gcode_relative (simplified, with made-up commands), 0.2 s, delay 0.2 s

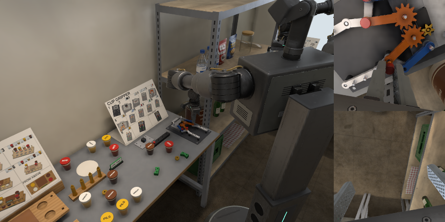R 399 -301 477, 0 0 -100, 63 78 0, 110. L 547 144 74, 0 0 -100, 99 -16 0, 13. Base. Camera -587 713 983, 79 -27 -55, -33 -95 -1

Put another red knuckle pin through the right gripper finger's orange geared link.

T2 G91 G1 X-0.4 Y0.7 Z-2.3 A0.0 B0.0 C0.0 S6.9
